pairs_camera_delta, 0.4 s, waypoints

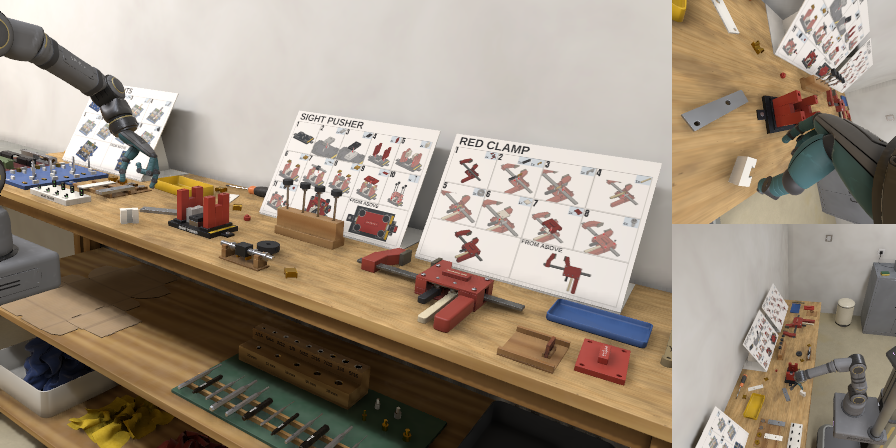R -468 -102 1357, -21 98 3, 98 21 2, 39, tips 13 4 104, 13 74 105, 5 37 62. Base. Camera 422, 7 -96 -28

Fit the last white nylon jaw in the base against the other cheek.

position x=-12 y=+26 z=+6 rotation rx=-5.9 ry=+2.9 rz=-6.5 thumb thumb_x=+0 thumb_y=+0 thumb_z=+0 index index_x=+0 index_y=+0 index_z=+0 middle middle_x=+0 middle_y=-1 middle_z=-1 | base forward=+0 left=+0 turn_left=+0.0
